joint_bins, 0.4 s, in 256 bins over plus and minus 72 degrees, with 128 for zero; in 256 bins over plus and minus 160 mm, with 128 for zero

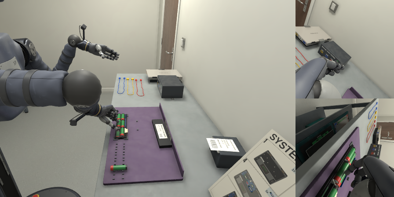R joints 93 14 -127 115 14 -54 41, 486 33 52, 70 -18 -70, 12 98 -14, 46, tips 15 5 124, 14 89 125, 6 43 74, -10 40 65, -21 39 59. L joints 6 42 32 135 56 -79 85, 482 341 328, 60 -69 -41, -73 -68 8, 96, tips 15 12 123, 21 -106 124, 4 -106 125, -13 -107 122, -28 -104 102. Torso joints 744. Camera 459 -713 566, 22 87 -44, 97 -22 4

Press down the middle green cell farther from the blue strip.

125 127 128 125 127 129 128 124 128 128 128 128 128 128 128 128 128 128 128 129 128 128 128 129 129 127 127 128 128 129 255 128 128 128 128 128 128 128 128 128 128 128 128 128 128 128 125
